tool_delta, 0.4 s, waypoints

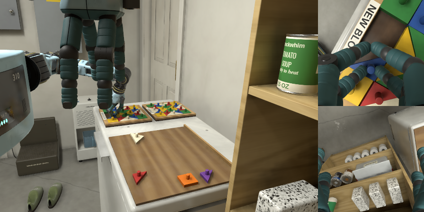R -77 74 307, 0 100 0, -3 0 100, 112, tips 19 -66 131, 19 66 131, -19 66 131, -19 -66 131. L -233 430 1143, -33 91 26, 63 1 78, 0, tips 19 7 130, 19 -7 130, -19 -12 131, -19 12 131. Base. Camera 473, 1 32 95, 100 -2 0

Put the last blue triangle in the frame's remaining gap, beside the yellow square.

R500500500500500500500 L506500487500500500522t500513501i500488501m500493500r500507500 B500500500
